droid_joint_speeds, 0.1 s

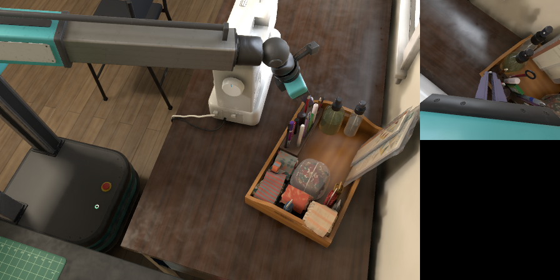R joints -17 79 374 7 -53 165, 992 322 86, 39 22 -89, 49 -87 0, 10. Torso joints 701. Camera 982 -363 981, -23 46 -86, 95 29 -10

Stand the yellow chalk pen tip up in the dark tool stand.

[0.00, -0.02, 0.005, 0.00, 0.02, 0.00, 1.00, 0.000]
